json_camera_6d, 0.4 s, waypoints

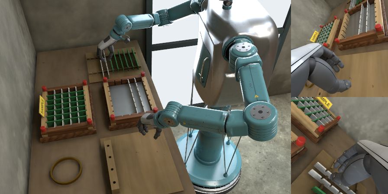R -213 -206 1606, -1 73 68, -97 15 -19, 13, tips 15 33 125, 21 61 126, 4 60 125. L 20 148 1191, 1 73 69, 80 41 -44, 33, tips 15 -23 124, 21 -71 125, 4 -71 126. Base. Camera 1065, 0 -73 -69
{"right": {"position": [-0.213, -0.206, 1.606], "rotation": [0.242, 0.663, -0.708, -0.970, 0.155, -0.186], "gripper": 0.013, "thumb": [0.015, 0.033, 0.125], "index": [0.021, 0.061, 0.126], "middle": [0.004, 0.060, 0.125]}, "left": {"position": [0.020, 0.148, 1.191], "rotation": [0.600, -0.553, 0.578, 0.800, 0.410, -0.438], "gripper": 0.033, "thumb": [0.015, -0.023, 0.124], "index": [0.021, -0.071, 0.125], "middle": [0.004, -0.071, 0.126]}, "base": [0.000, 0.000, 0.000]}

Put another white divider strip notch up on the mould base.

{"right": {"position": [-0.257, -0.240, 1.668], "rotation": [0.226, 0.669, -0.708, -0.974, 0.155, -0.165], "gripper": 0.012, "thumb": [0.015, 0.033, 0.125], "index": [0.021, 0.061, 0.126], "middle": [0.004, 0.060, 0.125]}, "left": {"position": [0.020, 0.148, 1.191], "rotation": [0.600, -0.553, 0.578, 0.800, 0.410, -0.439], "gripper": 0.034, "thumb": [0.015, -0.023, 0.124], "index": [0.021, -0.071, 0.125], "middle": [0.004, -0.071, 0.126]}, "base": [0.000, 0.000, 0.000]}
